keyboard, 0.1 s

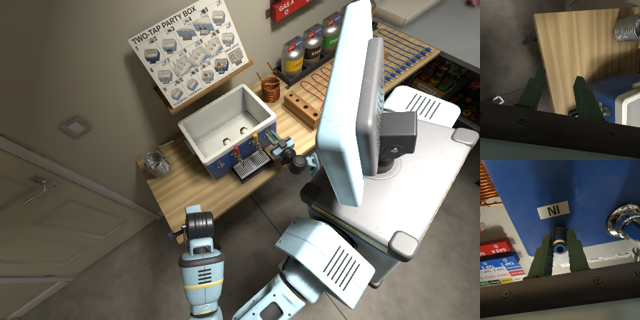R 1 922 619, -55 -3 84, -84 0 -55, 20. L -297 772 173, -43 87 24, -17 -34 92, 41. Base. Camera 1079, -14 87 46, 99 16 0

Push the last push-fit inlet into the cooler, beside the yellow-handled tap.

R> f1 z18
